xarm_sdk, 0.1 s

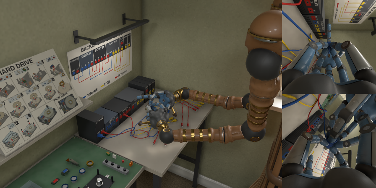R 690 -11 134, 44 90 0, 0 0 100, 9, tips 0 -14 161, 115 0 177, 0 15 161, -115 0 177. L 663 -3 133, 70 -71 0, 51 50 70, 14, tips 0 18 180, 17 0 180, 1 -15 180, -16 0 180. Base. Camera -9 1230 1011, 45 -74 -49, -85 -52 0
right.set_servo_cartesian([689.7, -11.1, 133.9, 89.8, -0.1, 153.7])
right.set_gripper_position(40)
right.move_thumb(0.0, -14.3, 160.6)
right.move_index(115.5, 0.0, 177.1)
right.move_middle(0.1, 14.6, 160.5)
right.move_ring(-115.5, -0.2, 176.8)
left.set_servo_cartesian([663.0, -2.5, 133.3, 89.7, 45.6, 44.5])
left.set_gripper_position(59)
left.move_thumb(0.0, 18.1, 179.9)
left.move_index(17.0, 0.1, 179.9)
left.move_middle(0.6, -15.0, 180.3)
left.move_ring(-15.7, 0.3, 179.9)
base.move(0.0, 0.0, 0.0)

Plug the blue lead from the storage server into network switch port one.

right.set_servo_cartesian([689.3, -10.3, 133.7, 89.8, -0.1, 153.7])
right.set_gripper_position(0)
right.move_thumb(0.0, -3.0, 151.9)
right.move_middle(0.2, -4.0, 145.8)
right.move_ring(-116.2, -0.1, 176.7)
left.set_servo_cartesian([663.6, -3.1, 133.4, 89.7, 45.7, 44.6])
left.set_gripper_position(0)
left.move_thumb(0.0, 9.3, 176.0)
left.move_index(7.1, -0.1, 174.8)
left.move_middle(-0.3, -5.5, 174.1)
left.move_ring(-7.3, 0.2, 174.6)
base.move(-0.1, -0.2, 0.0)
